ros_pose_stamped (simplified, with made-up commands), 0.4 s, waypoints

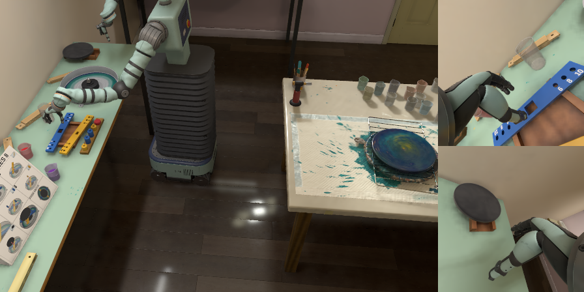R 475 -139 162, 0 1 -100, 71 -70 -1, 81, tips 13 -10 103, 18 89 104, 3 90 105. L 483 589 96, 0 -1 -100, -100 -5 0, 50, tips 13 -8 104, 18 -70 105, 4 -71 105. Base. Camera -535 1916 1376, 10 -70 -71, -99 -14 0
right_pose: {position: {x: 0.4752, y: -0.1392, z: 0.1624}, orientation: {x: -0.923, y: -0.384, z: -0.001, w: 0.003}}
right_gripper: {position: 0.0806}
right_thumb: {thumb_x: 0.0126, thumb_y: -0.0104, thumb_z: 0.1033}
right_index: {index_x: 0.0178, index_y: 0.0890, index_z: 0.1043}
right_middle: {middle_x: 0.0034, middle_y: 0.0896, middle_z: 0.1053}
left_pose: {position: {x: 0.4831, y: 0.5886, z: 0.0958}, orientation: {x: 0.724, y: -0.690, z: 0.001, w: 0.003}}
left_gripper: {position: 0.0496}
left_thumb: {thumb_x: 0.0128, thumb_y: -0.0083, thumb_z: 0.1044}
left_index: {index_x: 0.0177, index_y: -0.0703, index_z: 0.1055}
left_middle: {middle_x: 0.0035, middle_y: -0.0707, middle_z: 0.1049}
base: {forward: 0.0000, left: 0.0000, turn_left: 0.000}

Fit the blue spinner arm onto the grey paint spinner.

right_pose: {position: {x: 0.4750, y: -0.1387, z: 0.1637}, orientation: {x: -0.923, y: -0.385, z: -0.002, w: 0.003}}
left_pose: {position: {x: 0.4830, y: 0.5898, z: 0.0738}, orientation: {x: 0.725, y: -0.689, z: 0.001, w: 0.000}}
left_gripper: {position: 0.0498}
left_thumb: {thumb_x: 0.0130, thumb_y: -0.0080, thumb_z: 0.1044}
left_index: {index_x: 0.0177, index_y: -0.0699, index_z: 0.1055}
left_middle: {middle_x: 0.0036, middle_y: -0.0701, middle_z: 0.1051}
base: {forward: 0.0000, left: 0.0002, turn_left: 0.000}
